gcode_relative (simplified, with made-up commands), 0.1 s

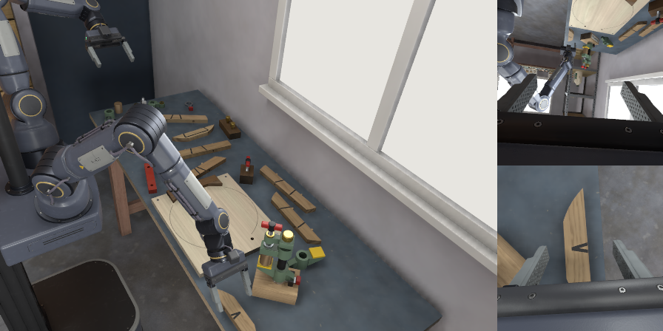R 342 -649 80, -1 -57 -82, -100 1 1, 84. L 367 166 429, 5 -86 -51, 100 8 -4, 110. Base. Camera -51 -1126 1020, 50 61 -61, 81 -58 9

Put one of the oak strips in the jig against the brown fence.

T1 G91 G1 X1.8 Y-2.2 Z-9.0 A0.0 B0.0 C0.0 S55.5
